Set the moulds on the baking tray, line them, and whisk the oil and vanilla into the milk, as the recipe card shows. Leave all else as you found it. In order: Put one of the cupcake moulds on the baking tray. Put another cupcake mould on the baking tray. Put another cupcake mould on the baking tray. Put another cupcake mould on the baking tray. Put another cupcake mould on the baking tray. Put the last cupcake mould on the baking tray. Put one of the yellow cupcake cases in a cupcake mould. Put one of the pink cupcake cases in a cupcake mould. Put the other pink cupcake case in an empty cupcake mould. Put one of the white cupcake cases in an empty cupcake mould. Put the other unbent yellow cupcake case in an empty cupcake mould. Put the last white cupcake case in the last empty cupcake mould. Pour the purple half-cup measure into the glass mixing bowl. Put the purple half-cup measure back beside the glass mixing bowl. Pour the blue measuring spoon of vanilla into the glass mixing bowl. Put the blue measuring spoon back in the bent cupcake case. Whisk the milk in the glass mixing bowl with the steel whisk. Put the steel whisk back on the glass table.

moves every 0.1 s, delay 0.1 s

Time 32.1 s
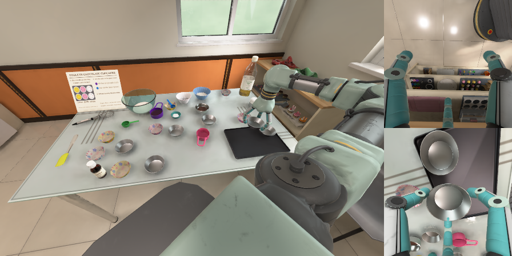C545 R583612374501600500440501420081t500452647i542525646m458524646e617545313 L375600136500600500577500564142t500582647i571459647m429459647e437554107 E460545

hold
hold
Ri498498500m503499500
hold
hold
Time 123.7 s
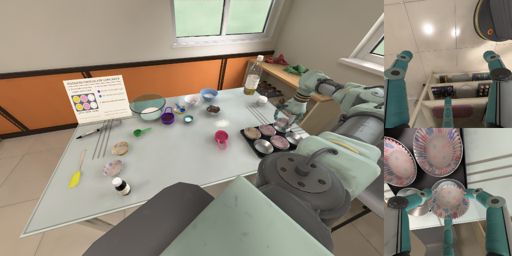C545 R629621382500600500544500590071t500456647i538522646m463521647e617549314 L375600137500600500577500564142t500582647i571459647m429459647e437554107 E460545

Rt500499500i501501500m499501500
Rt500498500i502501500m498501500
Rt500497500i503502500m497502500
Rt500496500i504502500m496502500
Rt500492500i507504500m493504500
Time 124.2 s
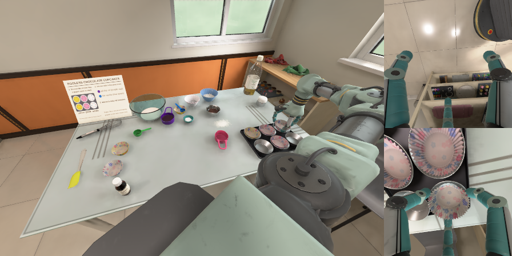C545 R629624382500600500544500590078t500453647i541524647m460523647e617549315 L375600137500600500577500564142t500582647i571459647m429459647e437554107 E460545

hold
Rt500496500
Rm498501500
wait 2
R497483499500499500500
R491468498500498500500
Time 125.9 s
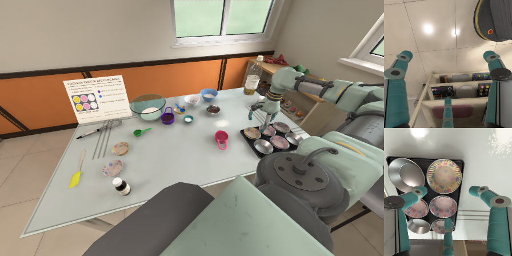C545 R589614375500600500520500598092t500446647i547527647m454527647e619546312 L375601137500600500577500564142t500582647i571459647m429459647e437554107 E460545

R437498489500488501500
R437499488499489501500
R436499489499488501500
R436499489499488500500
R437498489500488500500
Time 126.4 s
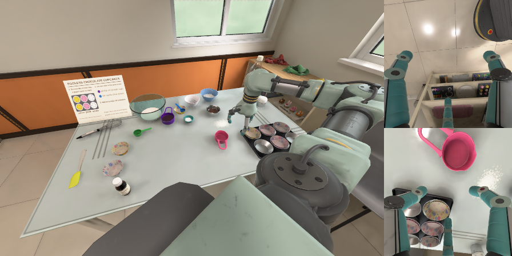C545 R560614370500600500502500600092t500446647i547527647m454527647e612549323 L375600137500600500577500564142t500582647i571459647m429459647e437554107 E460545

R437498488500488500500
R437498488500488500500
R437499488500488501500
R437499489500489501500
R437498489500489501500e450508533
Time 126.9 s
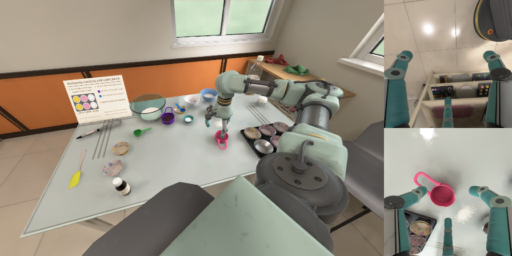C545 R532614365501600500483500599092t500446647i547527647m454527647e596555338 L375600137500600500577500564142t500582647i571459647m429459647e438554107 E460545

R437498489500488500500
R438498488500488500500
R437498488500488500500
R437498488500488501500
R437499489500488501500
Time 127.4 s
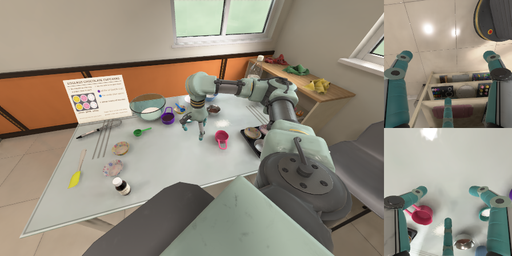C545 R504613360501600500466500594092t500446647i547527647m454527647e573558352 L375600136500600500577500564142t500582647i571459647m429459647e438554107 E460545

R438499489500488501500
R438499489500488500500
R438498488501489500500
R437498488501489500500e435505502
R437498488500488501500
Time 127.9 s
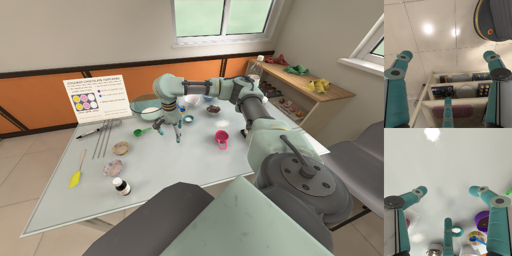C545 R476613355501600500449501586092t500446647i547527647m454527647e545559358 L375600136500600500577500564142t500582647i571459647m429459647e438554107 E460545

R438499489500488501500
R438498489500488501500
R438498489501489501500
R438498489500488501500e436506481
R438499489500488501500
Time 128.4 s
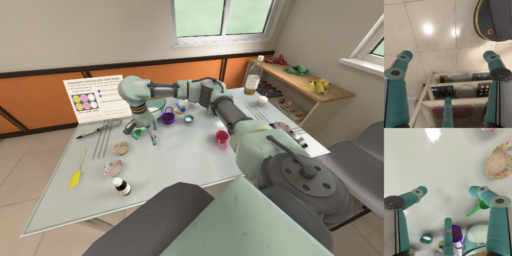C545 R447613350501600500435501576092t500446647i547527647m454527647e517561355 L375600136500600500577500564142t500582647i571459647m429459647e438554107 E460545

R438499488500488501500
R438498489501489501500
R442498490501489501500
R460498493501492501500
hold
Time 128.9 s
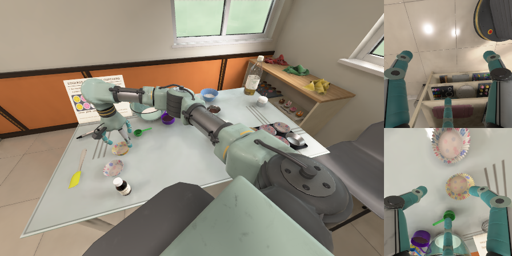C545 R419613345501600499422501563092t500446647i547527647m454527647e489562342 L376601136500600500577500564142t500582647i571459647m429459647e439554107 E460545

hold
hold
hold
hold
hold
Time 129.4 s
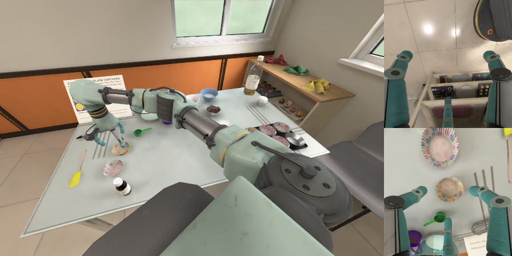C545 R414613345500600500420500560092t500446647i547527647m454527647e484562338 L376600136500600500577500564142t500582647i571459647m429459647e439554107 E460545

hold
R502498499
hold
hold
R502499500
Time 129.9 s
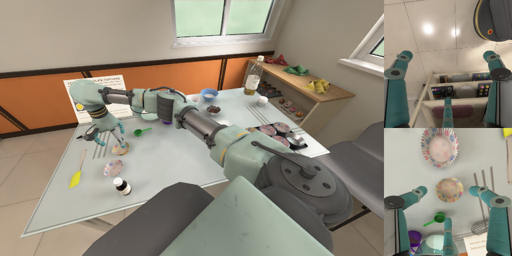C545 R414613344500600500420500560092t500446647i547527647m454527647e485562339 L376601136500600500577500564142t500582647i571459647m429459647e439554107 E460545

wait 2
R500513500
R498527501
R498536500
R499532500500500500500
R501524500
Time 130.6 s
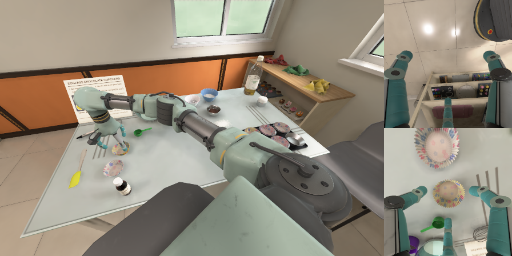C545 R414621345500600500420500560092t500446647i547527647m454527647e484566337 L376601136500600500577500564142t500582647i571459647m429459647e439554107 E460545

R502517500
R502509500
hold
hold
Rt500504500i496498500m503498500
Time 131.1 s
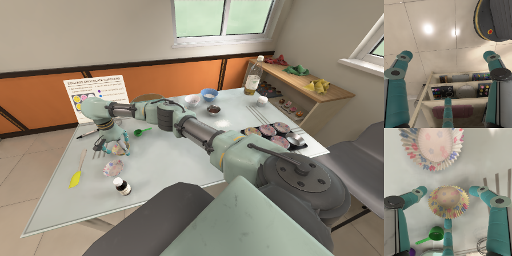C545 R414629345500600500420500560092t500446647i547527647m454527647e484571336 L376601136500600500577500564142t500582647i571459647m429459647e439554107 E460545

Rt500510500i491495500m504497500
Rt500505500i496497500
Rt500505500i496497500m504498500
Rt500503500i497498500m504498500
Rt500500499i499500500m501500500
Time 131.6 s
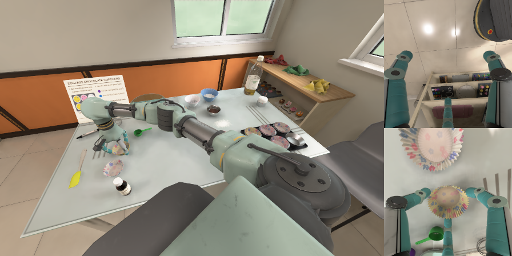C545 R414629345500600500420500560078t500454647i541523647m458524647e484571336 L376601136500600500577500564142t500582647i571459647m429459647e439554107 E460545

Rt500501500i498499500m502499500
hold
hold
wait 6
R502495500
R502490500
